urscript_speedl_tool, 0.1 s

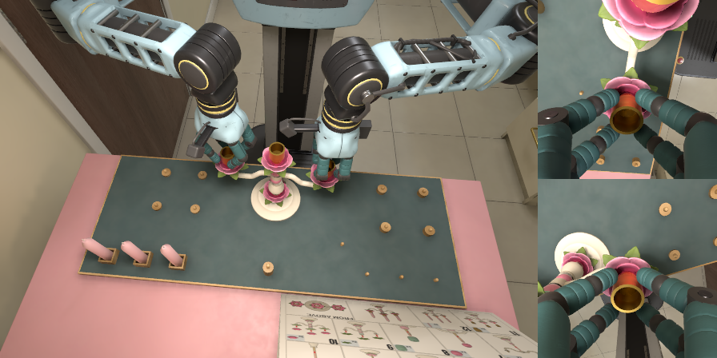R -82 512 341, 0 100 0, -92 0 38, 15, tips 18 -16 131, 19 16 131, -19 16 131, -19 -16 131. L 106 513 313, 0 100 0, 0 0 100, 13, tips 19 14 130, 19 -15 131, -19 -15 130, -19 14 131. Base. Camera 696, -1 87 48, 100 1 0

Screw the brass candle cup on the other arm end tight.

speedl(in_tool([-0.006, -0.005, 0.004, 0.00, 0.01, -2.08]), a=5) # right
rq_move(220) # right
set_thumb([0.000, 0.000, 0.000]) # right
set_index([0.000, 0.000, 0.000]) # right
set_middle([0.000, 0.000, 0.000]) # right
set_ring([0.000, 0.000, 0.000]) # right
speedl(in_tool([-0.009, -0.007, -0.003, -0.01, -0.01, -2.11]), a=5) # left
rq_move(217) # left
set_thumb([0.000, 0.000, 0.000]) # left
set_index([0.000, 0.000, 0.000]) # left
set_middle([0.000, 0.011, 0.000]) # left
set_ring([0.000, 0.000, 0.000]) # left
set_base([0.000, 0.000, 0.00])
